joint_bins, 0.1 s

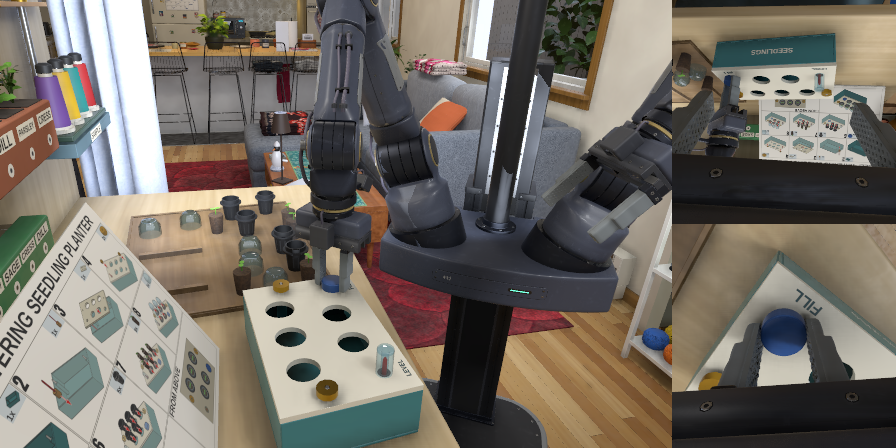R joints -2 19 -3 113 -25 51 25, 405 -244 959, 0 0 -100, 17 99 0, 34. L joints -2 -2 8 118 23 47 -72, 386 87 1123, 28 -62 -73, 91 40 0, 110. Torso joints 527. Base. Camera 1045 -21 1364, -86 -29 -41, -33 94 2

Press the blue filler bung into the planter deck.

128 129 128 128 128 127 128 1 128 128 128 128 128 128 128 255 128 128 128 128
